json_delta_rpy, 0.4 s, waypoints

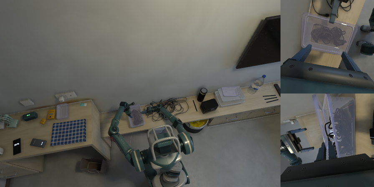R 578 25 96, 8 99 -14, -1 -14 -99, 9. L 585 144 185, -2 -21 -98, -100 7 0, 100. Base. Camera -271 180 1998, 50 -10 -86, -31 -95 -7

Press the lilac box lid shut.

{"right": {"position": {"x": 0.0, "y": 0.1, "z": 0.2}, "grip": 0.00}, "left": {"position": {"x": -1.8, "y": -18.4, "z": -49.0}, "rotation": {"roll": 5.3, "pitch": -0.3, "yaw": -0.1}}}
